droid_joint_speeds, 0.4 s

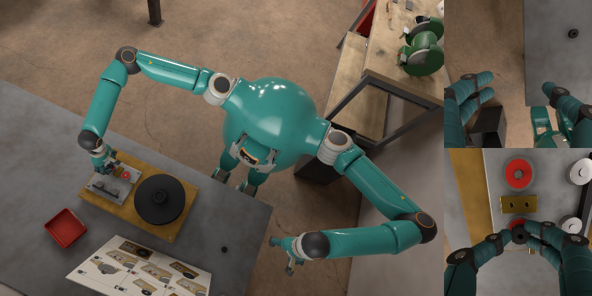R joints 88 95 -95 91 105 -68 6, 432 -506 103, 0 0 -100, 100 9 0, 15, tips 0 -16 145, 12 16 146, -12 17 146. L joints 106 80 -85 117 -75 82 -33, 413 243 216, 1 0 -100, -3 -100 0, 62, tips 0 40 146, 12 -39 146, -12 -39 147. Torso joints 470. Base. Camera 611 -41 1103, -44 -9 -89, -46 88 14

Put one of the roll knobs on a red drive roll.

[0.11, 0.00, -0.13, 0.01, 0.01, 0.02, 1.97, 1.00, 0.000, 0.000, 0.000, 0.000, 0.000, 0.000, 0.000, 0.000, 0.000, 0.01, 0.01, 0.00, 0.01, 0.00, 0.00, 0.00, 0.51, 0.000, 0.000, 0.000, 0.000, 0.000, 0.000, 0.000, 0.000, 0.000, -0.002, 0.000, 0.000, 0.000]
